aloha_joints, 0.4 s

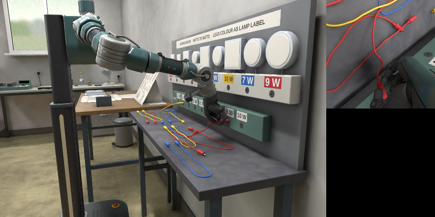R joints 31 67 -44 82 81 -47 -113, 565 -440 858, 64 -38 -67, -7 84 -54, 0, tips 22 37 105, 19 58 108, 7 45 62, -10 43 56, -22 42 51. Torso joints 751. Base. Camera 123 -1269 1085, 22 96 -18, 97 -23 -3
[0.540, 1.166, -0.771, 1.437, 1.416, -0.826, -1.964, 0.00, 0.022, 0.037, 0.105, 0.019, 0.058, 0.108, 0.007, 0.045, 0.062, -0.010, 0.043, 0.056, -0.022, 0.042, 0.051, 0.751, 0.000, 0.000, 0.000]

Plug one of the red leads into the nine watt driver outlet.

[0.562, 1.149, -0.765, 1.418, 1.411, -0.834, -1.969, 0.00, 0.021, 0.059, 0.090, 0.023, 0.035, 0.091, 0.007, 0.045, 0.062, -0.010, 0.044, 0.056, -0.022, 0.042, 0.051, 0.752, 0.000, 0.000, -0.001]
